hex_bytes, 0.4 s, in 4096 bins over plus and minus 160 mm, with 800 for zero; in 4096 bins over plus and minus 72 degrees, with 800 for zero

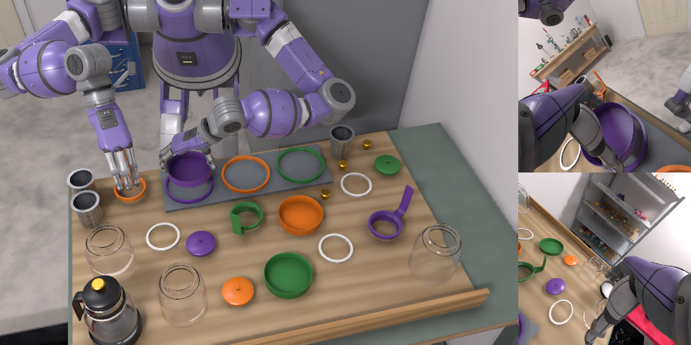R -283 849 797, 0 100 0, 39 0 -92, 96, tips 15 -12 123, 21 106 124, 4 106 125, -13 107 122. L -181 1024 959, -4 100 1, 100 4 -9, 96, tips 14 15 122, 21 -106 124, 4 -106 125, -13 -102 121. Base. Camera 1125, 0 74 67, 100 0 0

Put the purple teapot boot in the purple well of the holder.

8008008008008008000008008008008008008008008008008008008008177E494F7FD80282C0CC80E800800800800800800800800800800800800800800
